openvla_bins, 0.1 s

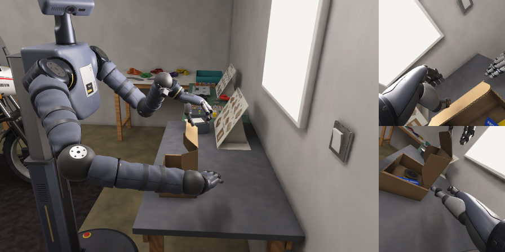R 51 250 967, 10 78 62, 38 -60 70, 44, tips 76 83 86, 26 138 102, 4 146 110, -16 134 107, -35 112 97. L 43 -17 1108, 25 91 33, -96 19 20, 46, tips 15 -16 124, 21 -77 125, 4 -77 125, -12 -78 121, -28 -80 109. Base. Camera 1487, 2 -93 -37

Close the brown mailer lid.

128 128 128 128 128 128 76 128 128 128 128 128 128 128 126 130 128 131 125 128 129 127 128 128 128 128 128 128 121 128 128 128 128 128 128 128 128 128 128 128 128 128 128 128 128 128 128
